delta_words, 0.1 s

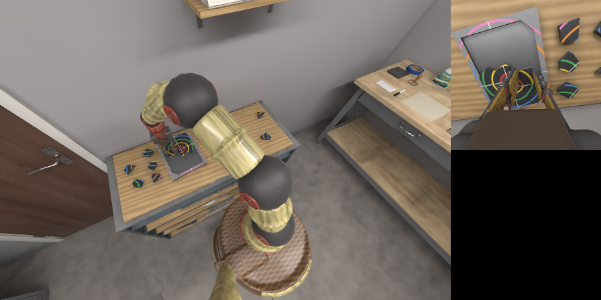R -303 790 464, 0 100 -1, -94 0 -34, 36. Base. Camera 870, 0 86 51, 100 0 0

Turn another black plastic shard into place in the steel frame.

R right 22 down 6 near 2 ccw 3 close 6 B500500500
